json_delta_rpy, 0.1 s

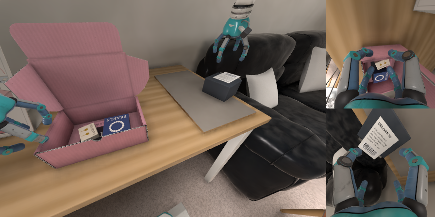R 491 -514 922, 13 -22 -97, 97 22 8, 104, tips 0 -60 124, 59 0 123, 0 58 123, -58 0 124. L 421 157 840, 27 -12 -95, 74 66 13, 48, tips 0 31 123, 31 0 123, 0 -31 123, -31 0 123. Base. Head -26 39. Camera 153 -38 1037, 69 -34 -63, -44 -90 0

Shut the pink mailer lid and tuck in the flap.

{"right": {"position": {"x": -12.1, "y": 21.5, "z": 5.0}, "rotation": {"roll": 6.6, "pitch": -2.2, "yaw": 4.3}, "grip": 0.71, "thumb": {"thumb_x": 0.0, "thumb_y": 1.5, "thumb_z": 0.0}, "index": {"index_x": -3.0, "index_y": 0.0, "index_z": -0.1}, "middle": {"middle_x": 0.0, "middle_y": -2.9, "middle_z": 0.0}, "ring": {"ring_x": 2.8, "ring_y": 0.0, "ring_z": 0.0}}, "left": {"position": {"x": 4.3, "y": -2.1, "z": -15.3}, "rotation": {"roll": 0.2, "pitch": 0.0, "yaw": -0.3}, "grip": 0.36, "thumb": {"thumb_x": 0.0, "thumb_y": -2.6, "thumb_z": 0.0}, "index": {"index_x": -2.0, "index_y": 0.0, "index_z": 0.0}, "middle": {"middle_x": 0.0, "middle_y": 1.5, "middle_z": 0.0}, "ring": {"ring_x": 1.5, "ring_y": 0.0, "ring_z": 0.0}}}
